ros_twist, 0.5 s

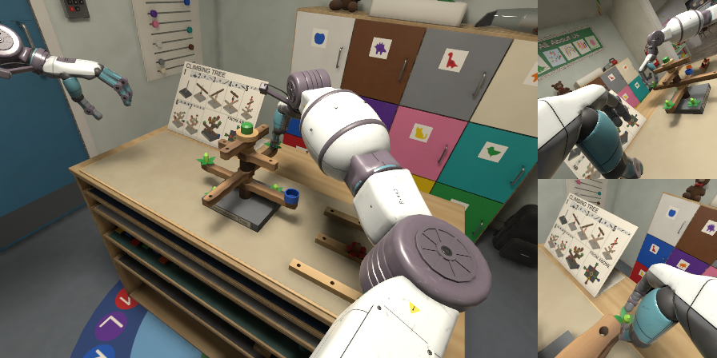R 972 58 168, -6 25 -97, 94 34 3, 12, tips 21 35 153, 23 82 155, 9 54 92. L 747 488 243, 30 -29 -91, -66 62 -42, 74, tips 22 -11 153, 34 -105 155, 9 -105 155. Base. Camera 277 -255 572, 73 34 -59, 46 -88 7

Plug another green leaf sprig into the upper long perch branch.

right_twist: {linear: {x: -0.006, y: -0.036, z: 0.070}, angular: {x: -0.04, y: 0.00, z: 0.00}}
right_gripper: {position: 0.014}
right_thumb: {thumb_x: 0.000, thumb_y: -0.002, thumb_z: -0.001}
right_index: {index_x: 0.000, index_y: 0.000, index_z: 0.000}
right_middle: {middle_x: 0.000, middle_y: 0.000, middle_z: 0.000}
left_twist: {linear: {x: 0.000, y: 0.000, z: 0.000}, angular: {x: 0.00, y: 0.00, z: 0.00}}
left_gripper: {position: 0.074}
left_thumb: {thumb_x: 0.000, thumb_y: 0.000, thumb_z: 0.000}
left_index: {index_x: 0.000, index_y: 0.000, index_z: 0.000}
left_middle: {middle_x: 0.000, middle_y: 0.000, middle_z: 0.000}
cmd_vel: {linear: {x: 0.000, y: 0.000}, angular: {z: 0.000}}
